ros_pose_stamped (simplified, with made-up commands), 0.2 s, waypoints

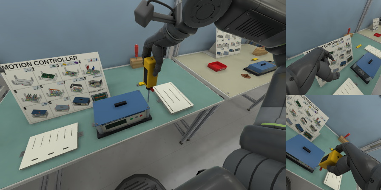R 388 -189 311, 2 1 -100, 100 8 3, 36, tips 17 21 125, 23 72 125, 5 72 125, -11 43 56, -22 42 51. L 546 314 305, -22 -60 -77, -94 34 0, 30, tips 15 -15 124, 15 -78 126, 6 -44 74, -10 -40 66, -22 -38 59. Base. Camera 100 -31 501, 65 -29 -70, -38 -92 2
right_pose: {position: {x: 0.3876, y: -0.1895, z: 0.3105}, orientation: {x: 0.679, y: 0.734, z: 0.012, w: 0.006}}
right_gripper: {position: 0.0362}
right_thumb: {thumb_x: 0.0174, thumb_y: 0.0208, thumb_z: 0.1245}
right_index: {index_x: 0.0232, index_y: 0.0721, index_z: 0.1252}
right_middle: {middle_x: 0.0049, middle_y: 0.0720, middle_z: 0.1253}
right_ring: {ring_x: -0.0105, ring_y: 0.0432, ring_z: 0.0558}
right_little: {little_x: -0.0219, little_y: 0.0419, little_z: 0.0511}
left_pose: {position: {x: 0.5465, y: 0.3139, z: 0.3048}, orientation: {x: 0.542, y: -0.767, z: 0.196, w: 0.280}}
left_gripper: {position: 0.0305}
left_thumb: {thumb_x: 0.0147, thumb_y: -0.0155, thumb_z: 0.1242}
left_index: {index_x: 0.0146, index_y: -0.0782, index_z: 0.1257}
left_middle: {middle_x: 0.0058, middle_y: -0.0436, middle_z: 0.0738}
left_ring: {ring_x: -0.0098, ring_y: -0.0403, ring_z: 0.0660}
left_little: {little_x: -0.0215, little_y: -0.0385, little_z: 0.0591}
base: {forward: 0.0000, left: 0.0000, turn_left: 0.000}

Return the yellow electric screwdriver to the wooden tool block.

right_pose: {position: {x: 0.3879, y: -0.1895, z: 0.3111}, orientation: {x: 0.679, y: 0.734, z: 0.012, w: 0.006}}
right_gripper: {position: 0.0208}
right_thumb: {thumb_x: 0.0164, thumb_y: 0.0458, thumb_z: 0.1175}
right_index: {index_x: 0.0230, index_y: 0.0592, index_z: 0.1222}
right_middle: {middle_x: 0.0049, middle_y: 0.0607, middle_z: 0.1213}
right_ring: {ring_x: -0.0107, ring_y: 0.0433, ring_z: 0.0555}
right_little: {little_x: -0.0212, little_y: 0.0416, little_z: 0.0514}
left_pose: {position: {x: 0.5462, y: 0.3139, z: 0.3049}, orientation: {x: 0.544, y: -0.767, z: 0.194, w: 0.279}}
left_gripper: {position: 0.0311}
left_thumb: {thumb_x: 0.0147, thumb_y: -0.0149, thumb_z: 0.1242}
left_index: {index_x: 0.0145, index_y: -0.0780, index_z: 0.1257}
left_middle: {middle_x: 0.0058, middle_y: -0.0441, middle_z: 0.0732}
left_ring: {ring_x: -0.0098, ring_y: -0.0404, ring_z: 0.0659}
left_little: {little_x: -0.0209, little_y: -0.0388, little_z: 0.0589}
base: {forward: -0.0005, left: 0.0001, turn_left: 0.000}
